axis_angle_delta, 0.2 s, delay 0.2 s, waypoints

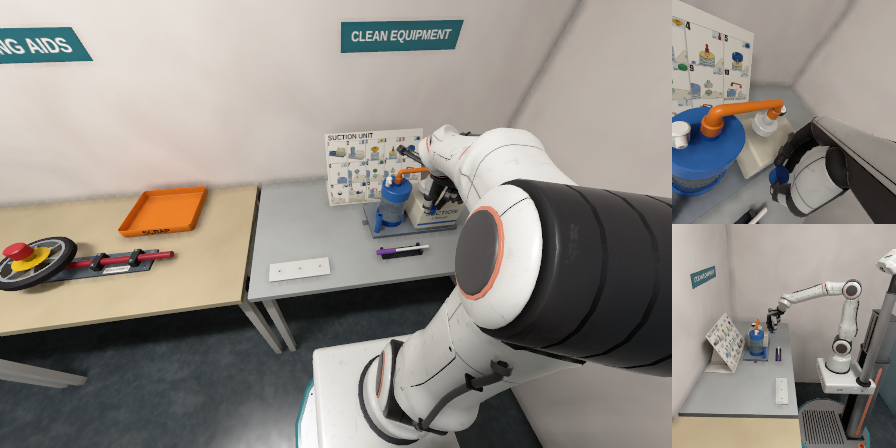R 522 -251 177, -1 2 -100, 51 -86 -2, 24, tips 22 46 176, 34 90 178, 9 91 177, -15 61 79, -31 59 72. Base. Camera 19 145 691, 67 -9 -74, -14 -99 0

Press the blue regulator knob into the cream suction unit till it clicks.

position: 4.3 -9.0 1.3; rotation: -0.87 -0.36 -0.34 1.4; gripper: 1.0; thumb: 0.2 2.8 -1.0; index: -0.3 -1.4 -0.5; middle: -0.1 -1.4 -0.6; ring: 0.0 0.1 0.0; little: 0.1 -0.1 0.0
base: 0.0 0.0 0.0
